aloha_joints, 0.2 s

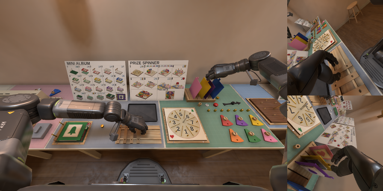R joints 90 53 -95 39 142 -73 -123, 604 -454 191, 50 4 -86, 0 100 4, 7, tips 15 36 124, 24 58 125, 7 58 125, -10 40 66, -21 39 59. L joints 76 41 -103 122 72 -40 -8, 295 29 47, 0 0 -100, 0 100 0, 27, tips 15 -25 124, 24 -68 125, 7 -68 126, -10 -40 66, -21 -39 59. Torso joints 314. Base. Head 0 47. Camera 85 -2 602, 66 0 -75, 0 -100 0
[1.324, 0.721, -1.806, 2.133, 1.251, -0.697, -0.131, 0.29, 0.015, -0.025, 0.124, 0.024, -0.068, 0.125, 0.007, -0.068, 0.126, -0.010, -0.040, 0.066, -0.021, -0.039, 0.059, 1.571, 0.927, -1.652, 0.687, 2.471, -1.279, -2.146, 0.07, 0.015, 0.036, 0.124, 0.024, 0.058, 0.125, 0.007, 0.058, 0.125, -0.010, 0.040, 0.066, -0.021, 0.039, 0.059, 0.314, 0.000, 0.000, 0.000, 0.002, 0.820]

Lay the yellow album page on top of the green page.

[1.326, 0.725, -1.806, 2.131, 1.257, -0.695, -0.139, 0.29, 0.015, -0.025, 0.124, 0.024, -0.067, 0.125, 0.007, -0.068, 0.126, -0.010, -0.040, 0.066, -0.021, -0.039, 0.059, 1.571, 0.927, -1.652, 0.687, 2.471, -1.279, -2.146, 0.07, 0.015, 0.036, 0.124, 0.024, 0.058, 0.125, 0.006, 0.058, 0.125, -0.010, 0.040, 0.066, -0.021, 0.040, 0.059, 0.314, 0.000, 0.000, 0.000, 0.001, 0.819]
